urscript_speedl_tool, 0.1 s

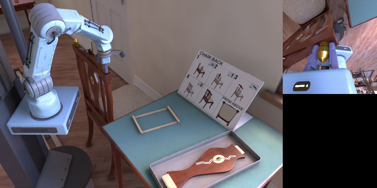R -189 665 1038, -1 100 -1, 38 0 -92, 28. Base. Camera 1645, 0 62 78, 100 0 0

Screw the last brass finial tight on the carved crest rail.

speedl(in_tool([-0.027, -0.005, 0.000, -0.01, 0.06, 2.09]), a=5)
rq_move(255)
set_base([0.000, 0.000, 0.00])
